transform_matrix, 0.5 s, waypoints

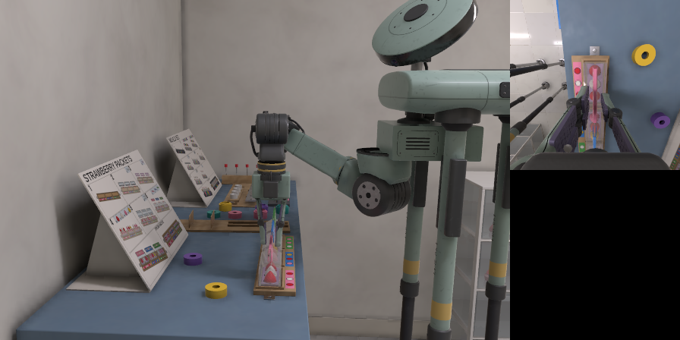R 499 144 114, 0 0 -100, 100 0 0, 20. Base. Camera 468 1220 447, 6 -98 -16, -100 -6 1
matrix: 0.001 1.000 -0.002 0.499 1.000 -0.001 0.001 0.144 0.001 -0.002 -1.000 0.114; gripper: 0.020
base: 0.000 0.000 0.000

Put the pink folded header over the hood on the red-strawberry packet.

matrix: 0.001 1.000 -0.001 0.499 1.000 -0.001 0.001 0.144 0.001 -0.001 -1.000 0.175; gripper: 0.060
